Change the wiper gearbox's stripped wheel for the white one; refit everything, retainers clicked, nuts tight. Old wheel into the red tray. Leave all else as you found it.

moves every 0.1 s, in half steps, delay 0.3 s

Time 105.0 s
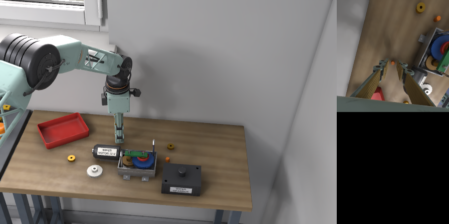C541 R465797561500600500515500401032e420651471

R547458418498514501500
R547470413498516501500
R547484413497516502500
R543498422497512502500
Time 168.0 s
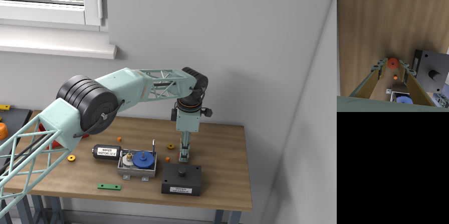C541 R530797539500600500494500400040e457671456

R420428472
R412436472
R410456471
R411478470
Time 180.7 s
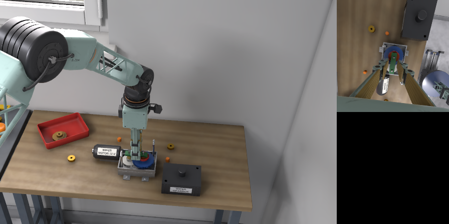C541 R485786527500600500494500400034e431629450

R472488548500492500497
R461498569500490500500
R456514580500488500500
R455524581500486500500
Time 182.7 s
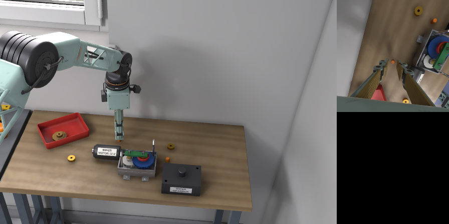C541 R465795561500600500515500401031e420650470

R501514502
R500508500
hold
hold
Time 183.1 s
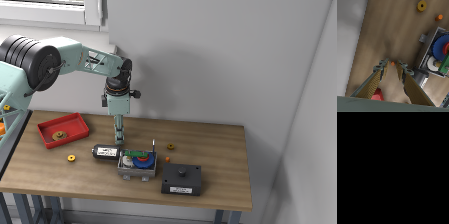C541 R465801561500600500515500401031e421653472

hold
R500500500500500500469
hold
hold
hold
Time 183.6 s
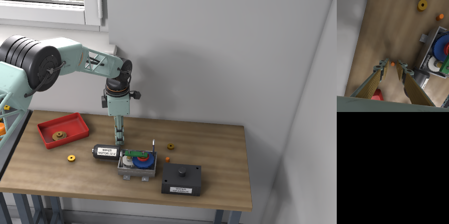C541 R465802561500600500515500401031e421654472

hold
hold
hold
hold
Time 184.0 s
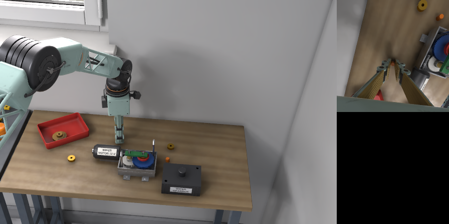C541 R465802561500600500515500401015e421654472

R500480500
R501458495
R506434478
R515424462
R522426441
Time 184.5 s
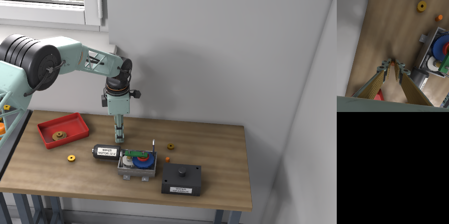C541 R465799561500600500515500401014e421653472

R527438427
R532454415
R533464412
R530480416
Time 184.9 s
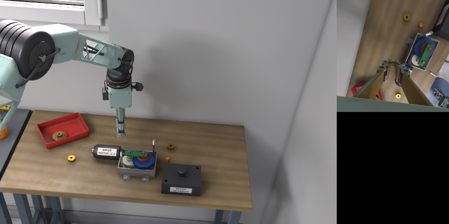C541 R469784551501600502515502401014e421639463

R527492427
R521508449
R513516470
R505516488
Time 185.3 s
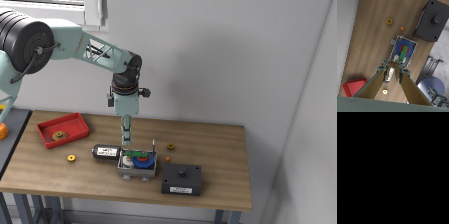C541 R475778535500600502515502401014e424625451

R501508495
hold
hold
hold
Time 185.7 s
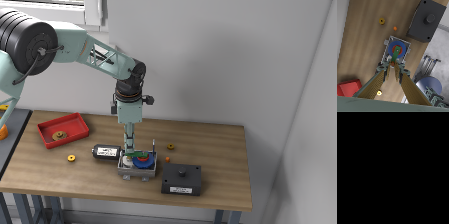C541 R478780527500600501515501401014e426623448

hold
R498502501
R498504501
R500508500
R500510500
R500510500
R500508500
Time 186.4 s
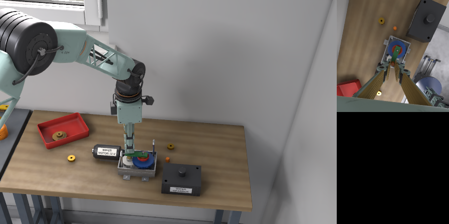C541 R478780527500600500515500401014e426624449

R500508500
R500508500
R500506500
hold
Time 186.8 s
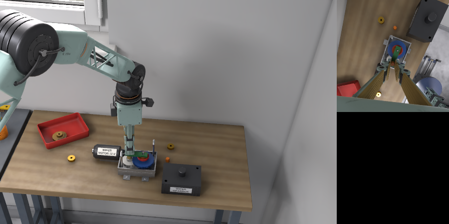C541 R478782527500600500515500401014e427625449

R500500500
hold
hold
hold
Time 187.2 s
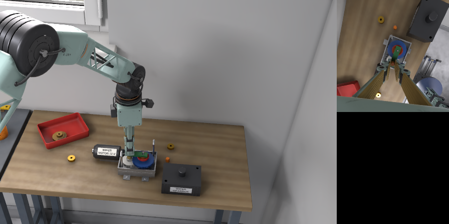C541 R478783527500600500515500401014e427625450

hold
hold
R500506500
R500512500
R500518500
R500522500
R500524500
R500526500
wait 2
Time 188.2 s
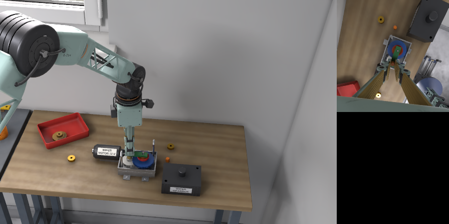C541 R478784527500600500515500401014e427626450

R500516500
R500506500
R500500500
R500496500
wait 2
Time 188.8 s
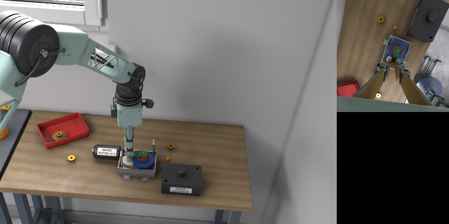C541 R478784527500600500515500401014e427626450

R500500500
hold
hold
hold
R500500500500500500515
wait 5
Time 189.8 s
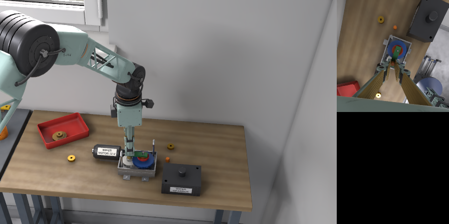C541 R478784527500600500515500401015e427626450

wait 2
R500478500
R507454500500500500503
R529440506500502500500
R556446514498506501500
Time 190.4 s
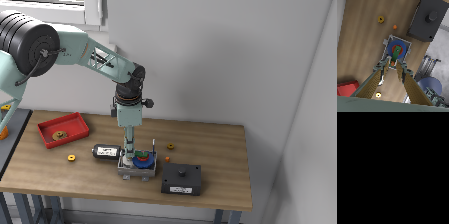C541 R478783527500600500515500401030e427626450

R580458519498510501500
R594470520500512500500
R603498522500512500500
R598526522500512500500
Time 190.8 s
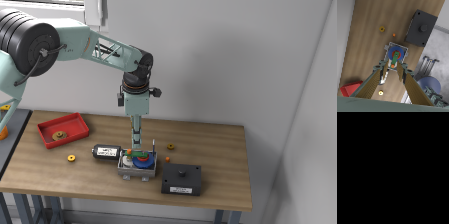C541 R486771529500600500512500401033e428623447

R583560519502512499500
R561582513502512496500
R537592509502512496500
R521588504502510496500
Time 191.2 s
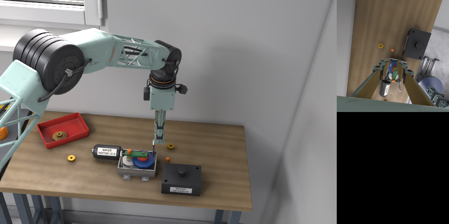C541 R507772534499600499503499400033e440636449

R510568501502506496500
R503546501
R500524500
R500512500
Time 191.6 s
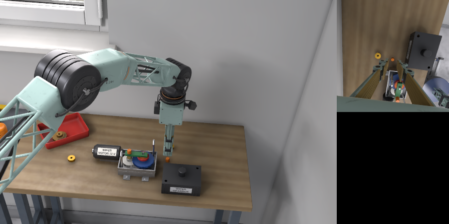C541 R514790535499600499495499400033e448652454

R500504500
hold
hold
hold
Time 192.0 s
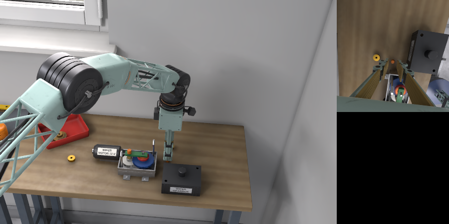C541 R515795535500600500494500400033e449655455

R500516500
R500530500
R501536502
R501526502
R500514500
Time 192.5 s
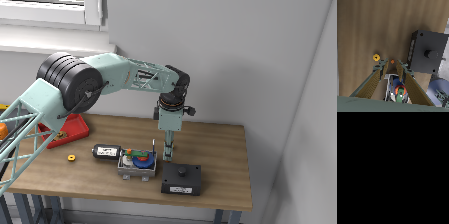C541 R515796535500600500494500400033e449655455

R500508500
hold
R500502500500500500467
hold
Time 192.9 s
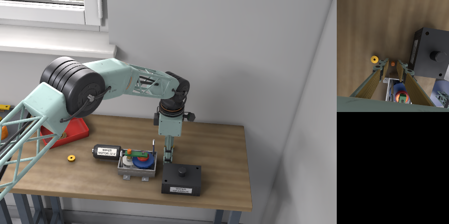C541 R515802536500600500494500400033e450659456

hold
hold
hold
hold
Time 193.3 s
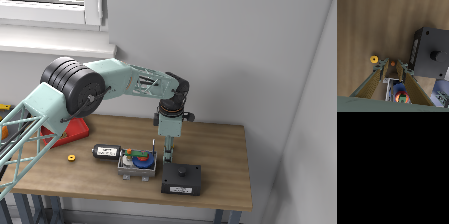C541 R515802535500600500494500400027e450659456

hold
hold
R500480500
R500456500
R499426498
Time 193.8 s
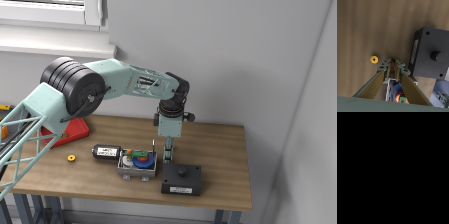C541 R515802535500600500494500400014e450659456

R497412499
R485402495
R473406490
R453416483
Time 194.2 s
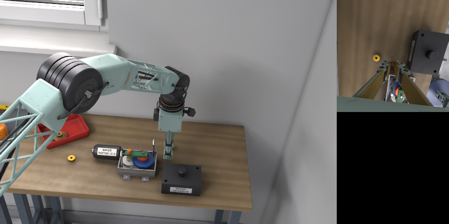C541 R515793535500600500494500400014e448653454

R438434476
R426466471
R423496470
R439530478
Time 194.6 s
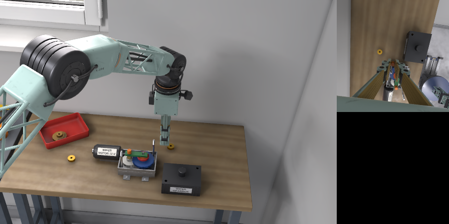C541 R509773533501600501494501400014e442638449

R459550484
R480554493
R492540498
R499520498
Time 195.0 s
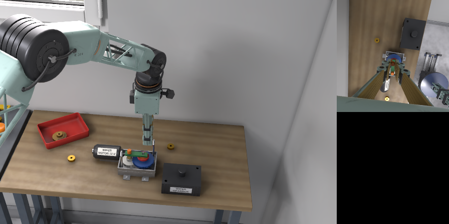C541 R494771527501600501494501400014e433625445

R500510500
hold
hold
hold
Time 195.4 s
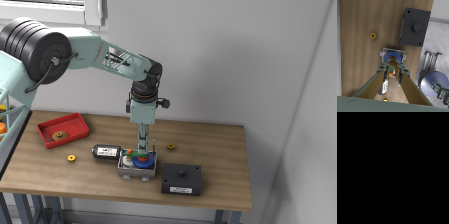C541 R491780526500600500494500400014e434629448

R500502500
R500506500
R500510500
R500510500
R500510500
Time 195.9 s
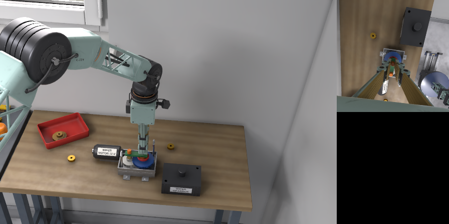C541 R491780526500600500494500400014e434629448

R500508500
R500510500
hold
R500504500
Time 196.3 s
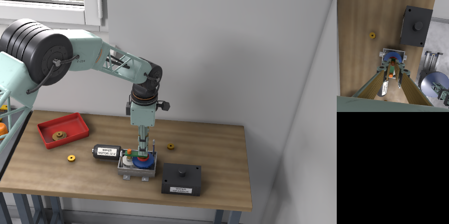C541 R491782526500600500494500400014e434630448

hold
hold
R500508500
R500514500
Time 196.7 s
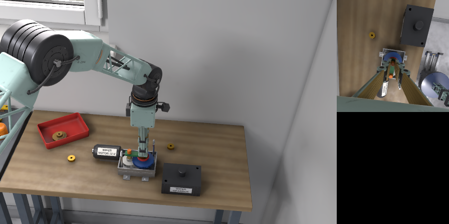C541 R491783526500600500494500400014e434630449

R500518500
R500524500
R500526500
R500528500
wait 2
R500516500
R500506500
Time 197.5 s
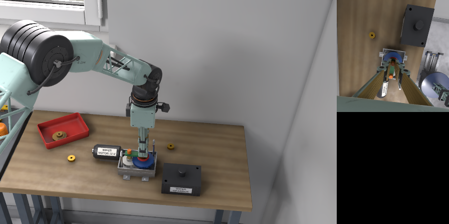C541 R491784526500600500494500400014e435631449

R500502500
R500498500
R500496500
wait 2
R500500500
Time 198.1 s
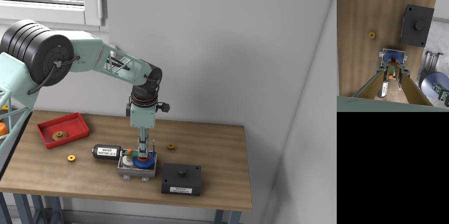C541 R491784526500600500494500400014e434630449

hold
hold
hold
R500500500500500500515
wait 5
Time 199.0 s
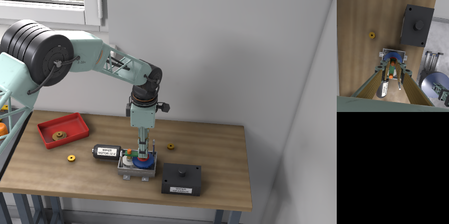C541 R491784526500600500494500400029e435630449

R500480500
R505460497500500500516
R524454486
R547468473
R569482460
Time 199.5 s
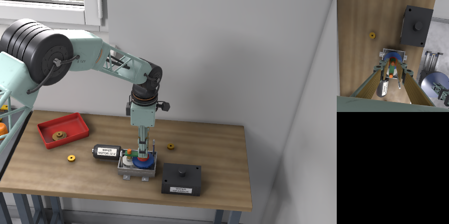C541 R491781526500600500494500400029e434630448

R586488453
R593494449
R591502450
R582508455
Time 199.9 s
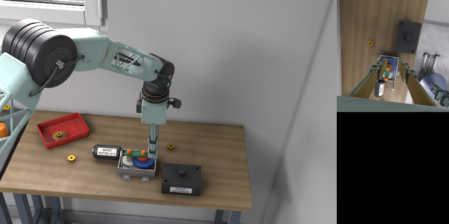C541 R503774520500600500494500400045e438627443

R570514462
R549518472
R528522484
R510514494
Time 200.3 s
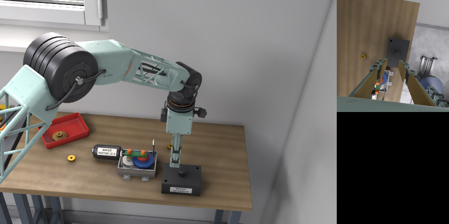C541 R520774511499600500494500400045e449631437

R502506499
hold
hold
hold
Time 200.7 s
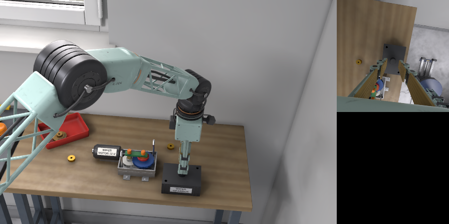C541 R527778506499600500494500400045e454635435

R500500500
R500504500
R500520500
R500538500
R500542500
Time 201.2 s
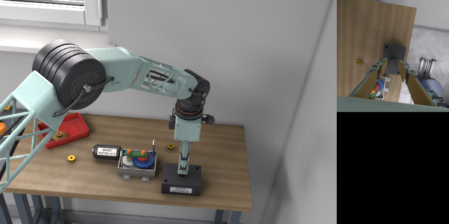C541 R527778507500600500494500400045e454635435

R500534500
R500518500
R500508500
hold
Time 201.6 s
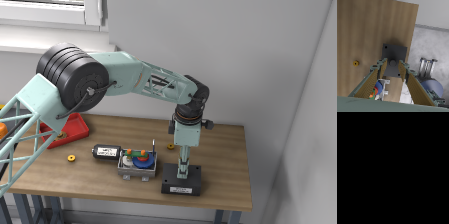C541 R527785507500600500494500400045e455638437

R500500500500500500460
R500500500500500500460
R500500500500500500460
R500500500500500500462
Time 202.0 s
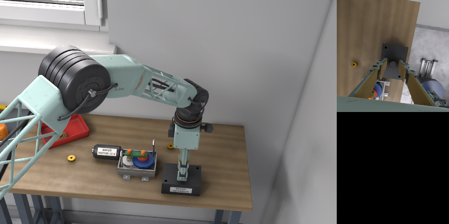C541 R527787507500600500494500400045e456639437

hold
hold
hold
hold
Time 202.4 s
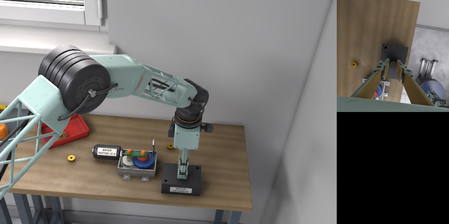C541 R527787507500600500494500400027e456639437

R497478502
R490454506
R471426514
R451414523
R436412530
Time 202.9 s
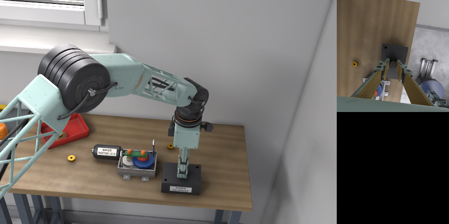C541 R527785507500600500494500400027e455638437

R430418535
R425428538
R421434539
R416442542
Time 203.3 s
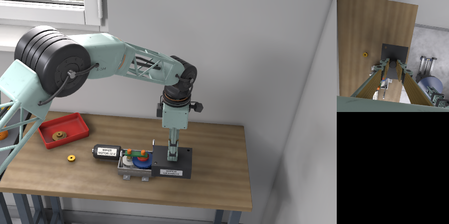C541 R516767512501600500494500400027e446627436

R414452543
R421478539
R436504532501498502500
R463536519
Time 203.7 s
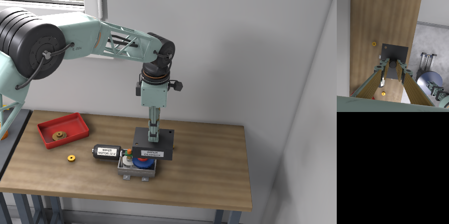C541 R498754521501600500494500400027e434617437

R483550507
R498556501
R500552500
R500544500500500500500
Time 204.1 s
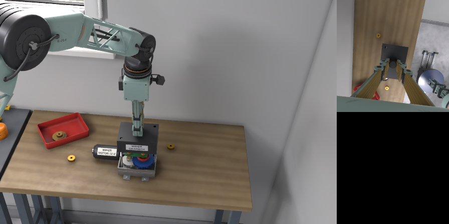C541 R486757527501600500495500400027e426615441

R500536500
R500520500
R500504500
hold
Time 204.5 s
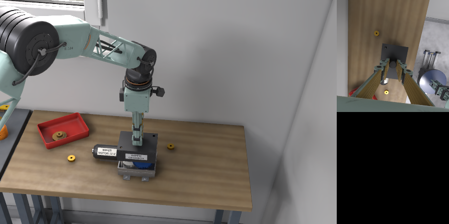C541 R486768527500600500495500400027e428621444

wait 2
R501500497
R501504497
R501506497
R500508500
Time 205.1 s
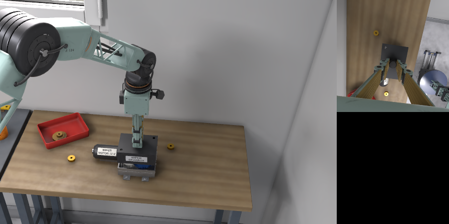C541 R486770527500600500495500400027e429622445

R500508500
R500510500
R500508500
R500508500
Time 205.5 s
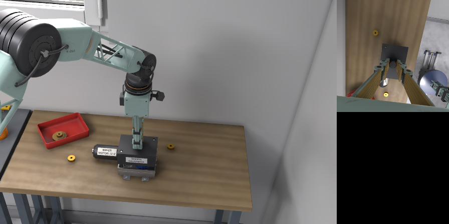C541 R486772526500600500495500400027e429623446

R500508500
R500508500
R500508500
R500508500
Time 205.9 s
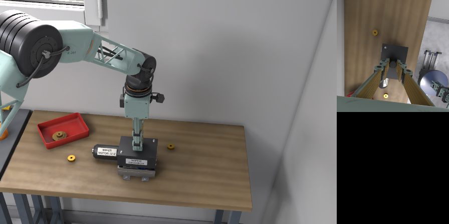C541 R486774526500600500495500400027e430624446

R499508498
R499506498
hold
hold
